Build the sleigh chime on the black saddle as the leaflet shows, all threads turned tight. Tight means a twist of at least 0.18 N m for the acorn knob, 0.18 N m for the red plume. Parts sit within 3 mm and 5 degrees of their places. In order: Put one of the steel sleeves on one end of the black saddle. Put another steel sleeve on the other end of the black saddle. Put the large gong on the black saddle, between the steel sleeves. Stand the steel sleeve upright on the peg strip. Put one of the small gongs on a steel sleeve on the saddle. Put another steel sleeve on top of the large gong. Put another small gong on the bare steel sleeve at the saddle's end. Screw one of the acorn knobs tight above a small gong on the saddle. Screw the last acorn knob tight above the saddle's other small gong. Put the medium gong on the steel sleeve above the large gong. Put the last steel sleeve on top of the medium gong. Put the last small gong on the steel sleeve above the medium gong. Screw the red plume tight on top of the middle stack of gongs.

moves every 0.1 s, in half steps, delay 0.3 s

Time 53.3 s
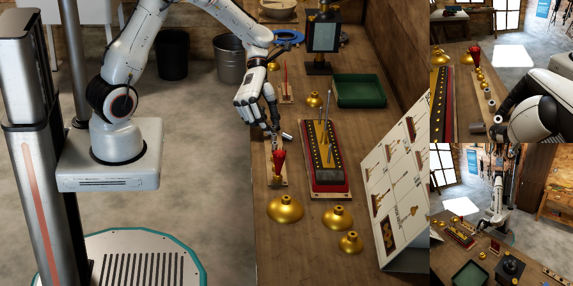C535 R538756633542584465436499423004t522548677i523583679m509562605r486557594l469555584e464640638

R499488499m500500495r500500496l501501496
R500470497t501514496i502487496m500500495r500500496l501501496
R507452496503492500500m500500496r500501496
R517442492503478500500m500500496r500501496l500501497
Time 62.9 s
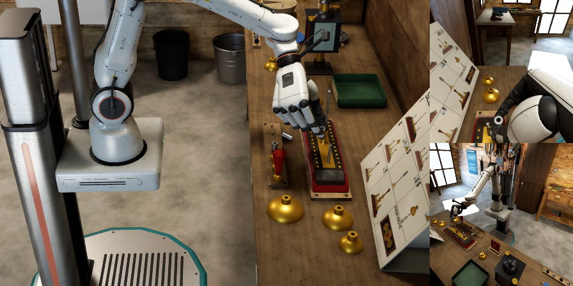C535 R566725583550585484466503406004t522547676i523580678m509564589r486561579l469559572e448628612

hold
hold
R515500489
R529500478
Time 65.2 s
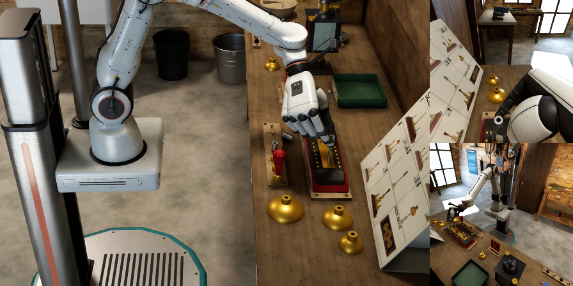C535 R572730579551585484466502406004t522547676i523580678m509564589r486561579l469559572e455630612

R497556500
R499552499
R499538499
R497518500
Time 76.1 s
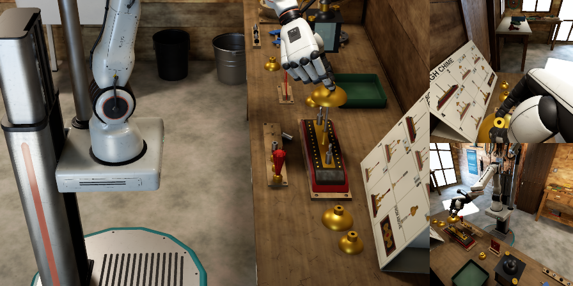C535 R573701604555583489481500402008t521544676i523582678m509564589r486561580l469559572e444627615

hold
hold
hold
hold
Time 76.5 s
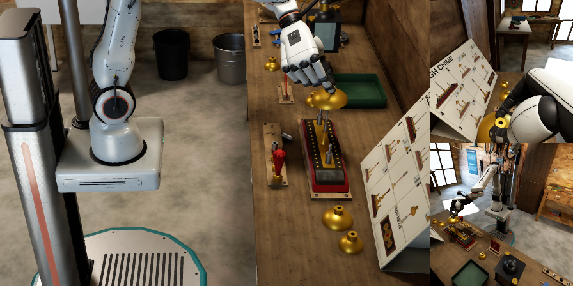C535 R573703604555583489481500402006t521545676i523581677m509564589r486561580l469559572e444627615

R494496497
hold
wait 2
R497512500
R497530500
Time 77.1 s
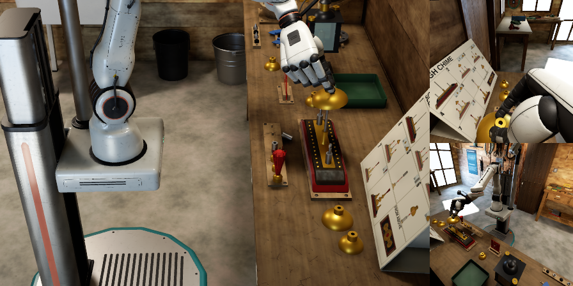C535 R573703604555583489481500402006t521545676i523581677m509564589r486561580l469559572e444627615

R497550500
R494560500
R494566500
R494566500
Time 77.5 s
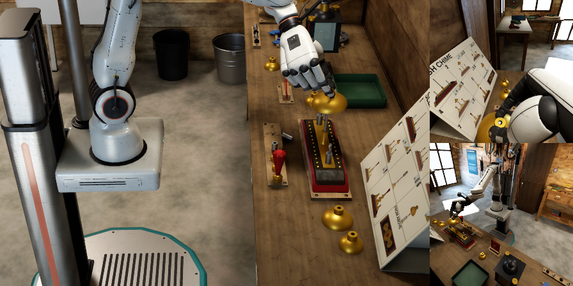C535 R573707604555583489481500402006t522545676i523581677m509564589r486561580l469559572e445627615

R494566500501500501500
R494564500
R494558500
R494552500
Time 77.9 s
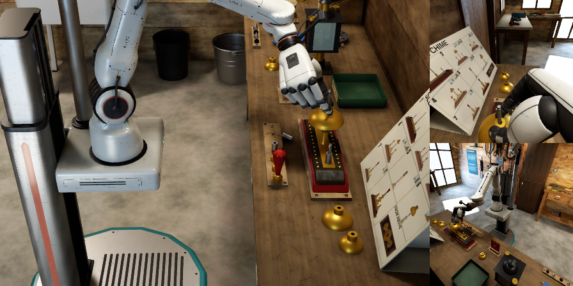C535 R573721604555583489480500402006t522545676i523581677m509564589r486561580l469559572e449629616

R494534500
R494518500
R494506500
hold
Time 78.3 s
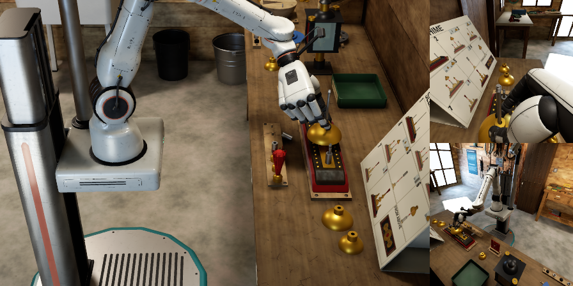C535 R573733604555583490480501402006t523545676i523581677m509564589r486561580l469559572e454630618

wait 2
Rt500507498i501493498
R494498500t499500500i500499500
R493496501t500499500i500501500
R492494500t500498500i500501500
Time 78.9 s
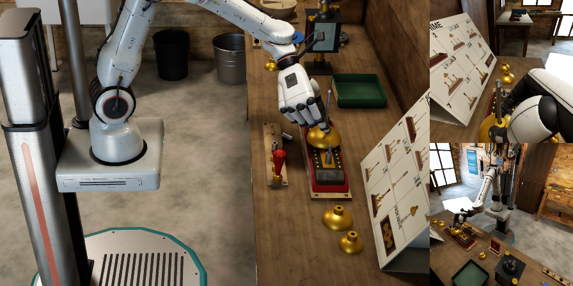C535 R573735604555583490481501402006t523545676i523581677m509564589r486561580l469559572e455631618

R486482502t500498500i500501500
R479472503t500498499i500502499
R471472507499500499500t500494500i499510499m500499506r500497504l501498504
R470484512t499495500r500498504l500498504
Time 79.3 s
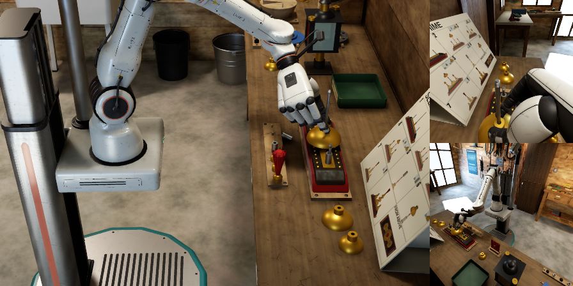C535 R572735604555583490481501402010t523543677i523584678m509564589r486561580l469559572e455631618

R467496517499500499500t499498501i499507501m500499511r500497509l501497508
R468500519500500497500r500499506
R478502512m500501505l500500504
R491500503500500500500m500500503r500500503l500500503
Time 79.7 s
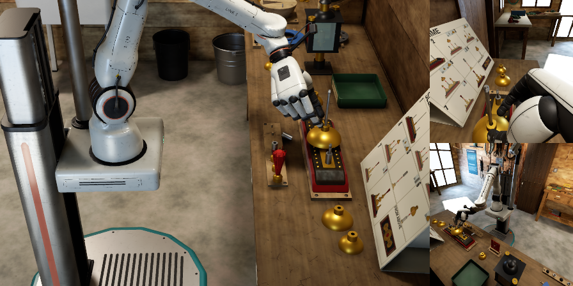C535 R567730606555583489481500402019t522537676i522593677m509563594r486559583l469557575e449629617

R499500499m500500503r500499504
Rm500500503r500500503l501500502
Rm500500503r500500502l501500502
hold
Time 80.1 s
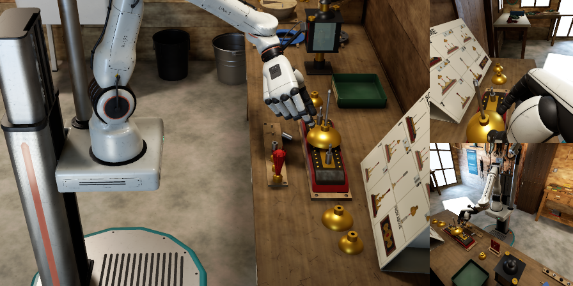C535 R563730609556582489481500402020t522538677i522595678m509562601r486558590l469556582e446628617

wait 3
Rt499499500i499503500
Rt499488502i498516502
Rt500470502i499532502
Rt500456499i499544498
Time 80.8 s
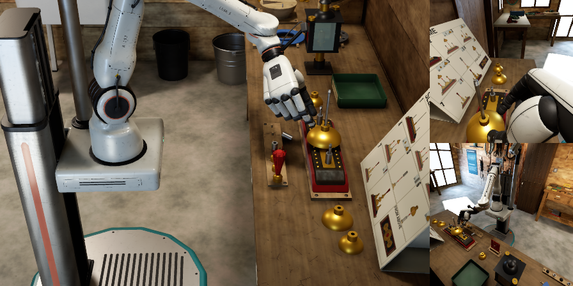C535 R563730609556582489481500402020t522538677i522595678m509562605r486558593l470556585e446628617

Rt501465498i501531497
Rt500477496i501518496
Ri501506498
Ri501504499
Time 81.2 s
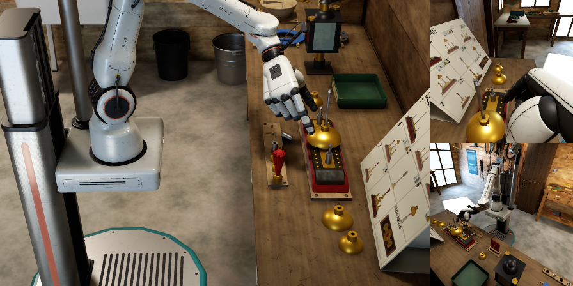C535 R563730609556582489481500402079t521499678i520638679m509562605r486558593l470556585e446628617

hold
hold
hold
R491510508499502501500t500505501i499495501
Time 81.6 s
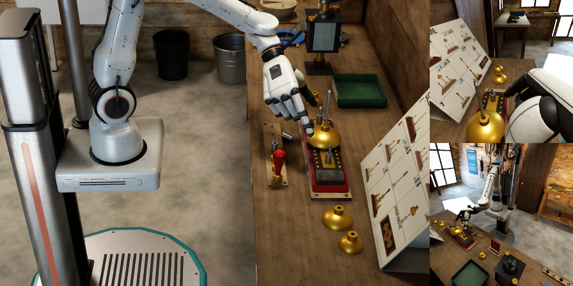C535 R563730609556582489481500402099t521485675i522649676m509562605r486558593l470556585e446628617

R482524522498504504500t500510502i499489502
R473538539497510508500t500514501i500488501
R466546551495514513500t500512500i500487500
R460554557495518515500t500509500i500488500
R457558559495518515500t500510500i500488500
R460558559495518515500t500511500i500487500
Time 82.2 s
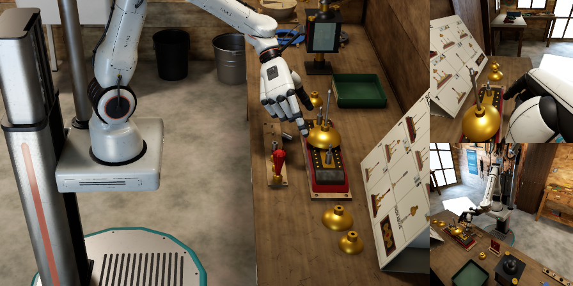C535 R559735613553584486477498403083t521495677i521637678m509562605r486558593l470556585e450629620

R466554551497518514500t500510500i500488500
R476544536498516513500t500509500i500488491
R488532519500512508500t500509498i501488484
R495516507t500509493i502489481
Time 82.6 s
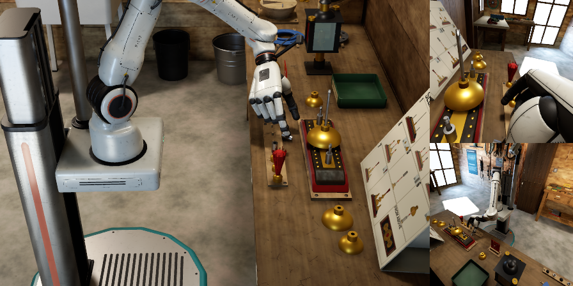C535 R550747625541588475465490407061t521509677i521620678m509562605r486558593l470556585e460635631

Rt500509486i502490488
R499498499501500501500t501508485i502490495
Rt500504490i501494499
Rt501507491i500496500
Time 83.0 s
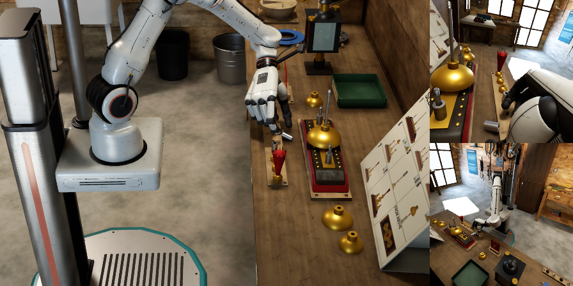C535 R546755631533589470457486411039t522522674i523602661m509562606r486558593l470556585e466641637

R497498497t502511494i500498500
Rt502510497i500499500
Rt500497502i501498499m499500499l500500499
R500500497t500499500i500499500m499500500l501500500
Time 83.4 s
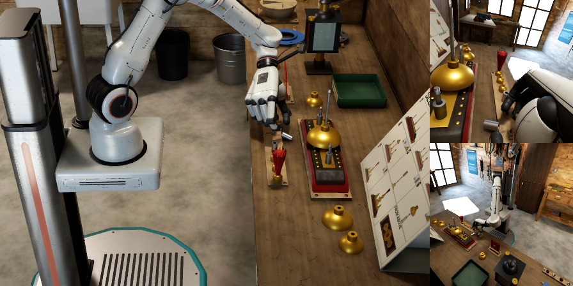C535 R546755631532590470457486411025t522531658i524593656m509562605r486558593l470556585e467641637

R506510495i500499500l501500500
R512520492t501507497i500496499m500500498r500500498l500500498
R512526492t501502499i499500500m500500501r500500501l499500500
R509524492t500502500m500500501l500500501
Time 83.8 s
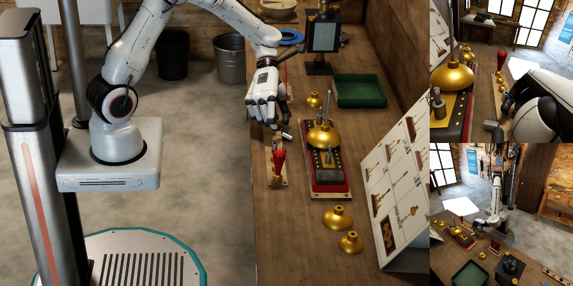C535 R546755631532590470457486411020t524536656i525591656m509562605r486557593l470556584e467641636

R507524493i500502501r500500501
R504520496i500501500
R500518497
R499512499
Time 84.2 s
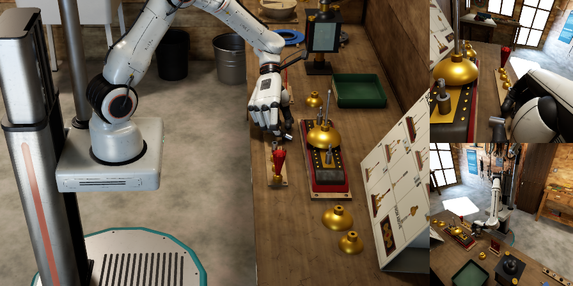C535 R549760629532590470457486411015t524540654i524591656m509561605r486557594l469556584e470644638

hold
hold
Rt500504501i500496501
hold
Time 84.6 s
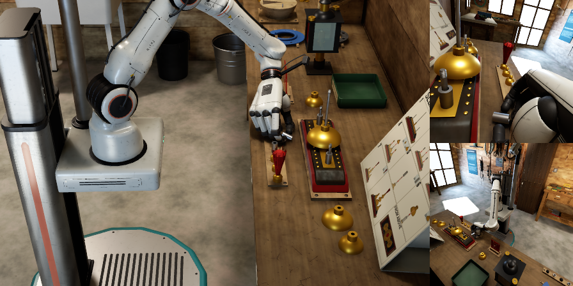C535 R550764629533590470457486411014t524541654i525592656m509562605r486557594l470556585e472646638

Rt500504500i500495500
Rt500503500i500495500
Ri501495500
Ri501495500
Rt499502501i500494500
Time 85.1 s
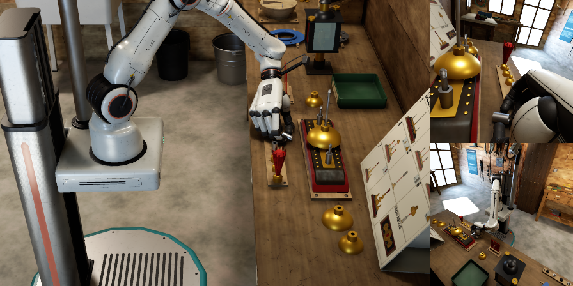C535 R550764629532590470457486411009t525545655i525589657m509561605r486557594l470556585e472646638

Rt499503500i500495499
Rt499499500i500499499
Rt500502499i501497498m500500498r500500498l500500498
Rt500503498i501496497m500500495r500500496l501500496
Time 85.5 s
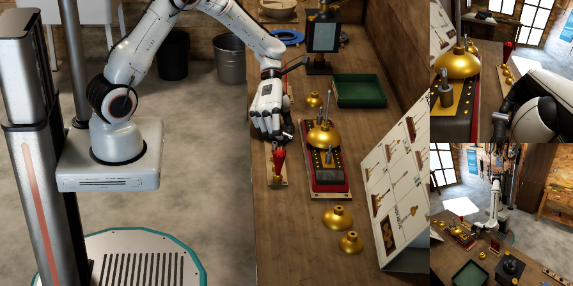C535 R550764629533590471457486411004t525547654i526583657m509561605r486557594l470556585e472646638

Rr500500496l501501496
Rt500504499i501495498m500500495r500500496l501501496
Rt500502500i500497500m500500496r500500496l501501496
Rt500503500i500497499m500500496r500500496
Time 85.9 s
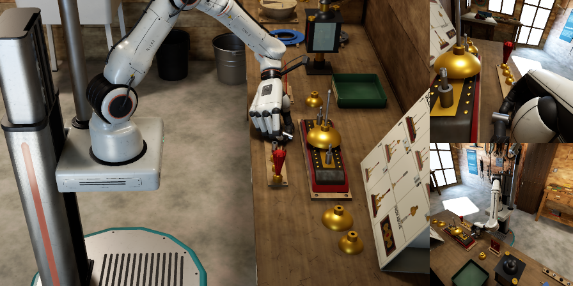C535 R550764629533590471457486411003t525548654i526582656m509561603r486557592l470556583e472646638

Ri500496498m500500496r499501496l500501497
Rt500504499m500500496r499501496l500501497
Rm500500496r500501496l500501497
Rm500501497r500501497l500501497
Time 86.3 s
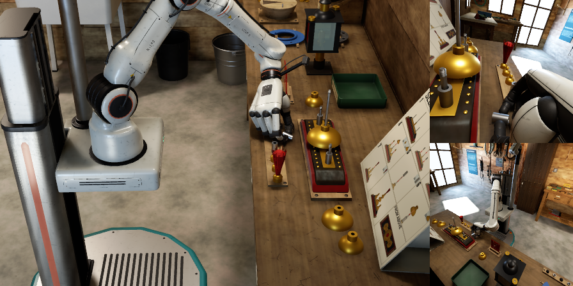C535 R550764629532590471457486411003t525548654i526582657m509562597r486557586l470557578e472646638

R497498497m500501497r500502498
R497492497
R497486497500492503500t500503499m500501499r499502499
R500482497503478506500t500502499i501498499m500501501r499501500l500500501
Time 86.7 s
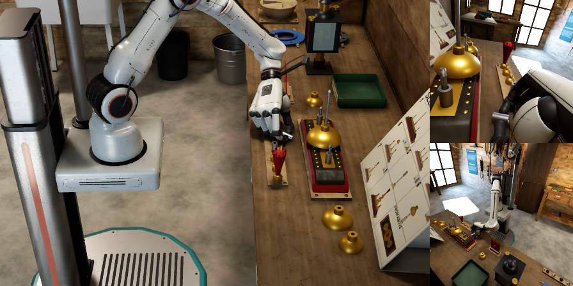C535 R550764629532590471457486411003t525548654i526582657m509562592r486558582l469558574e472646638

R499480496504468510500i500498499m500500504r500500502l501499502
R496480496504466510500m500499504r500499503l501499503
R496482496502466511500i500497499
R496484496502466511500t500503499m500500501
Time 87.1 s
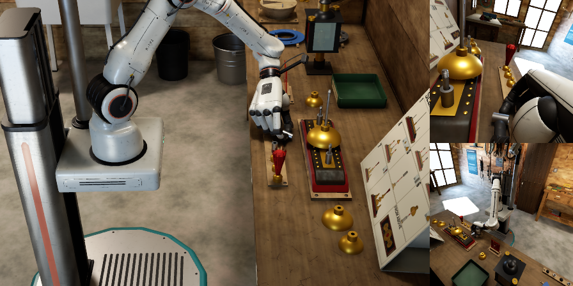C535 R550762629532591474464486408004t525548654i526582657m509563590r486560580l469559573e470643637

R496484496501466513500i501496498m500501499r500501499l500500499
R495484494499468514500t500504499m500501498r500501498
R495486494501468516500m500501497r500501497l500501498
R495490494501468516500i501495498m500501497l500501498
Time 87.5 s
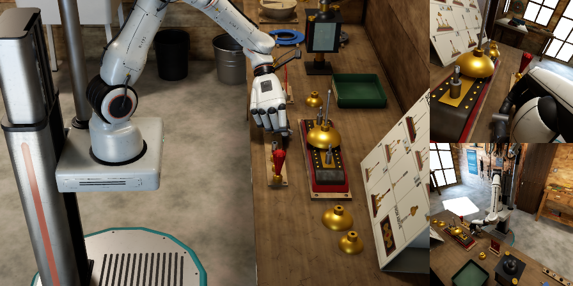C535 R549759629529594484491486401003t525548654i526582657m509562594r486559584l469558576e462637632

R493490495498468515500t501504499r499501498
R494490497495468515500
R494490497495470515500
R495492494494470517500
